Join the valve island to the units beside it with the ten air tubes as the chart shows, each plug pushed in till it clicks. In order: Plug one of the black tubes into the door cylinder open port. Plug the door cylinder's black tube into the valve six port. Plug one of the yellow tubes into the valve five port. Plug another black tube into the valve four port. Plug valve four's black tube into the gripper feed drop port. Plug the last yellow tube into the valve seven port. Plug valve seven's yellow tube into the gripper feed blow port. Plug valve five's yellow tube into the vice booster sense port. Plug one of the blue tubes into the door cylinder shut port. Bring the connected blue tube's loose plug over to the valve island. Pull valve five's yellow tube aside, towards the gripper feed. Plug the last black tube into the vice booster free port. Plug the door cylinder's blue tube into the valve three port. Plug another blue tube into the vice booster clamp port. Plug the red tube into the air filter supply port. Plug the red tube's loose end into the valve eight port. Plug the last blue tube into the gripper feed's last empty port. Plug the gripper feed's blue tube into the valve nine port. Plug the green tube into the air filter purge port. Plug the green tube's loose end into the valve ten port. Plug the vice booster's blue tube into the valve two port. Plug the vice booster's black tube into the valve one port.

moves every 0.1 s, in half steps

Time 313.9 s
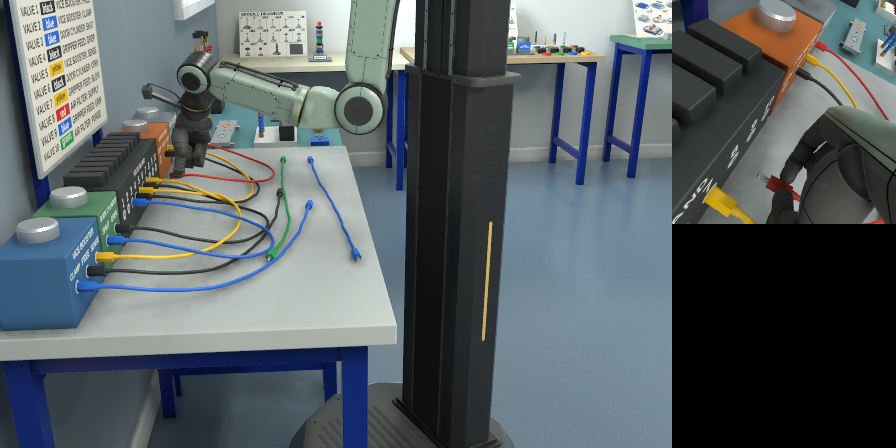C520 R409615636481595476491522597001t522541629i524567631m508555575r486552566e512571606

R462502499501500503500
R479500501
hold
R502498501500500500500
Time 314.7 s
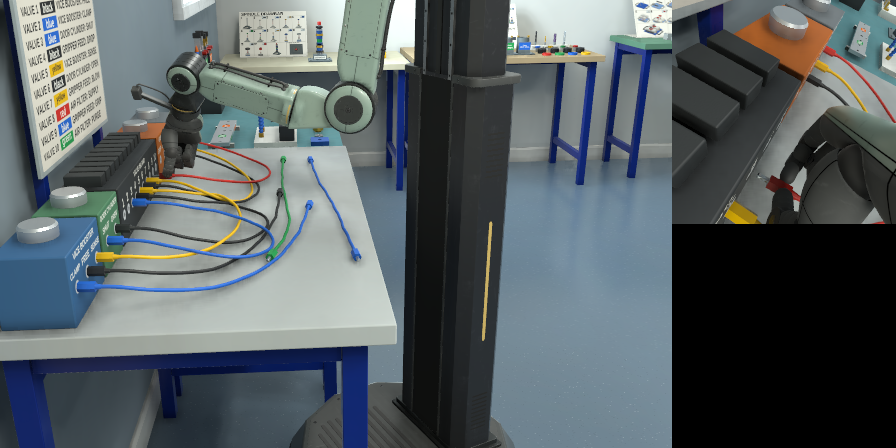C520 R405615636480595477491522597000t522541629i524567631m508554575r486552567e507570607

R485500499
R487500498
R487500498
R488500501
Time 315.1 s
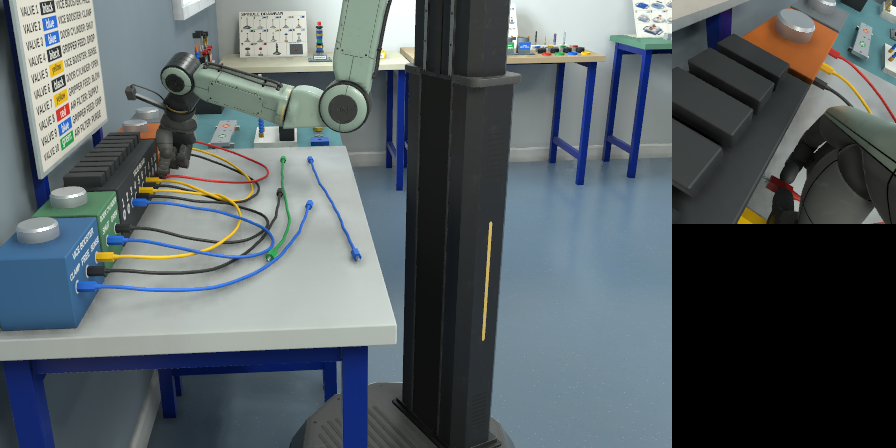C520 R402615636480595477491522597000t522541629i524568631m508554575r486552567e504570607

R491500500t502510495i502490494
Rt503512494i503488493
Rt503514493i503486492
Rt504516492i503484490
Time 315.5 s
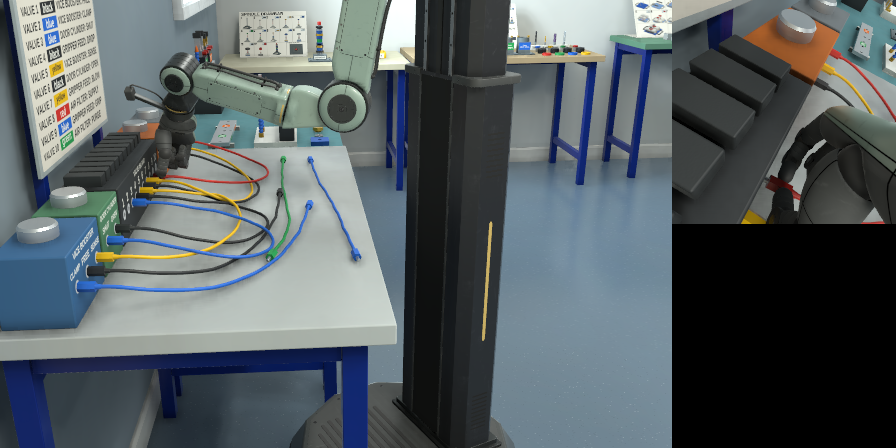C520 R401616636480595477491522597000t522541629i527567631m508554575r486552567e504570607

Rt503518490i501483488
Rt504520489i502481487
hold
hold
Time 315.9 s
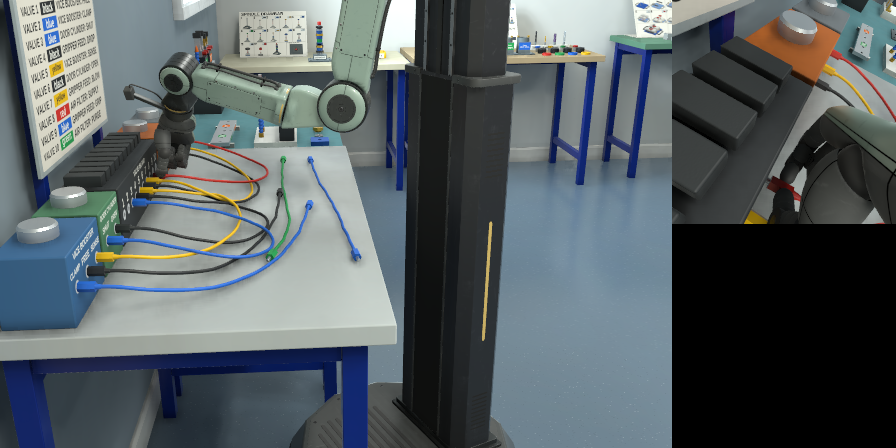C520 R401615636480595477491522597000t521541629i524567631m508554575r486552567e503569607

R496500500
R494500499t503515492i503486491
Rt501505497i501495497
Rt500499500i500501500
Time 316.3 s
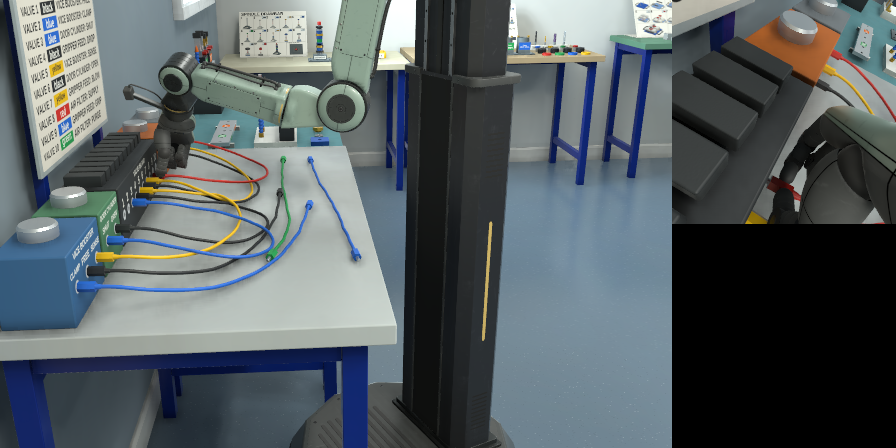C520 R401615636480595477491522597000t521541629i525568631m508554575r486552567e503569607

hold
Rt500499500
Rt501499500i500501500
Rt500496500i499503500
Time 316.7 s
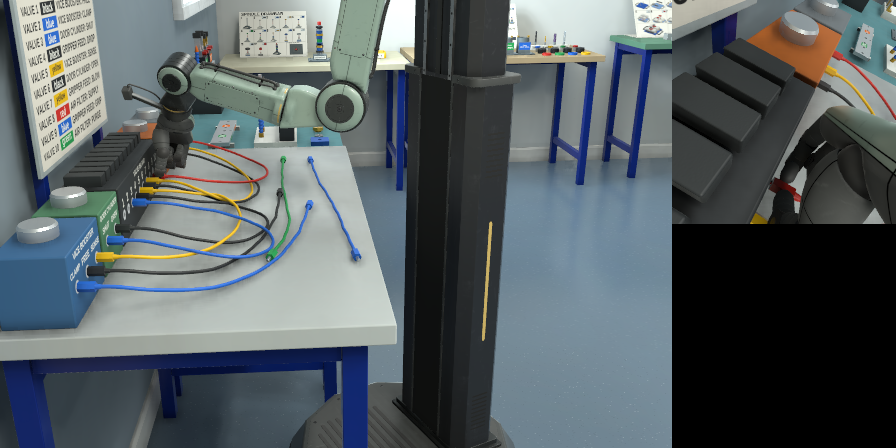C520 R400615636480595477491522597003t521540629i524569631m508554575r486552567e503569608

Rt501493501i499509499m500499504r500498503
Rt501495500i499507499m500499507r500499506
Rt501499500m500500507r500499506
R502500501t500502499m499500507r500499507
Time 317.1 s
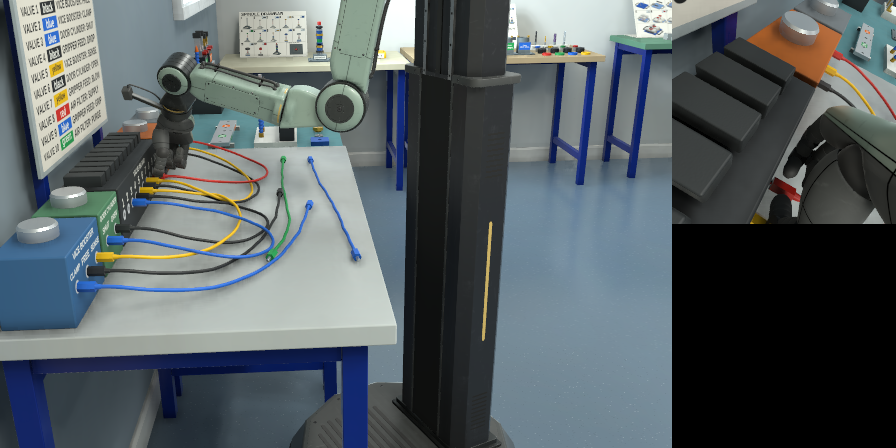C520 R400615636480595477491522597011t522535629i523576630m508553582r486551573e503569608

R521502499499504497500m499500507r501499506
R537504498499508497500i500499500r501498505
R528502498t500501500r500499503
Rm500500502r500499502
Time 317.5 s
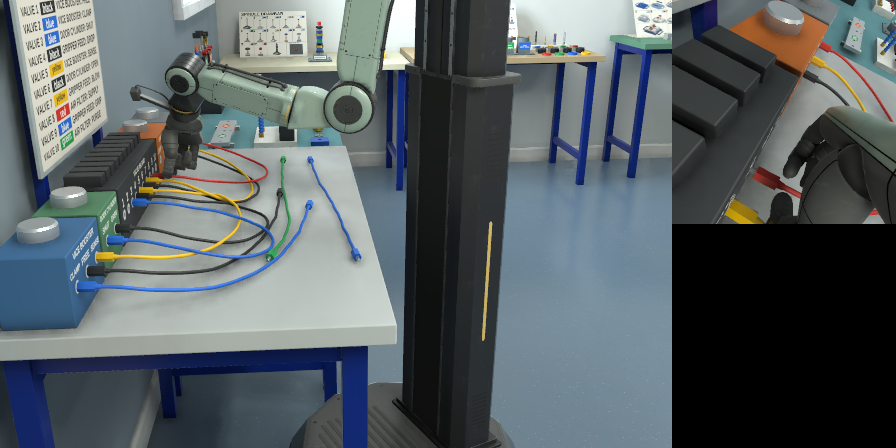C520 R406616635480595477494522597009t522536628i524576630m508553588r487549579e506570607

hold
Ri500499500
Rt500504500i500495500
hold
